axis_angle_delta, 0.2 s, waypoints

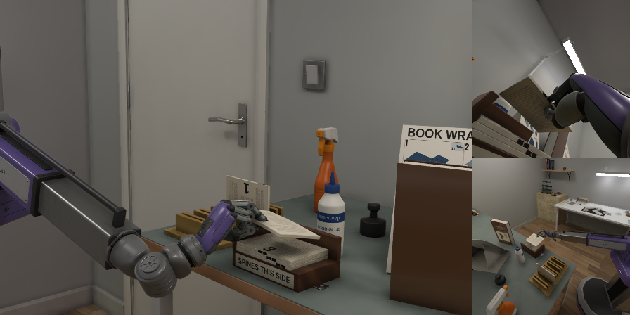R 834 -126 126, 73 66 -16, 11 12 99, 1, tips 15 39 121, 23 56 122, 5 55 123, -8 29 64, -17 31 56. Base. Camera 1195 -1304 487, -32 93 -19, 94 33 1

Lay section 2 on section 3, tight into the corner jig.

position: -0.1 -0.3 -2.0; rotation: 0.58 -0.80 0.18 3.2; gripper: 0.0; thumb: 0.2 2.2 -1.1; index: -0.2 -0.7 -0.2; middle: 0.1 -1.4 -0.8; ring: 0.0 0.0 -0.1; little: 0.1 0.0 0.0
base: 0.0 0.0 0.0
